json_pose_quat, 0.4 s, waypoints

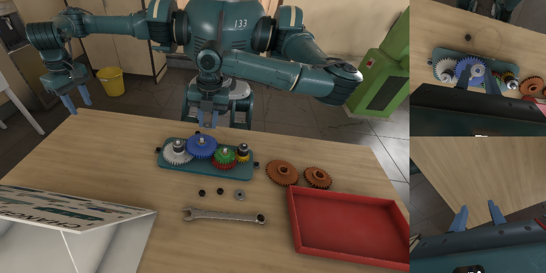R 365 -410 120, -1 0 -100, 97 -25 -1, 46. L 351 0 103, -1 0 -100, 0 100 0, 30. Base. Camera 822 56 502, -71 -10 -69, -16 99 3
{"right": {"position": [0.365, -0.410, 0.120], "rotation": [0.002, -0.790, -0.613, 0.002], "gripper": 0.046}, "left": {"position": [0.351, 0.000, 0.103], "rotation": [0.004, -0.002, -1.000, -0.002], "gripper": 0.030}, "base": [0.000, 0.000, 0.000]}

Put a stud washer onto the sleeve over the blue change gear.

{"right": {"position": [0.365, -0.410, 0.121]}, "left": {"position": [0.390, -0.011, 0.096], "rotation": [0.001, -0.002, -1.000, -0.001], "gripper": 0.022}}
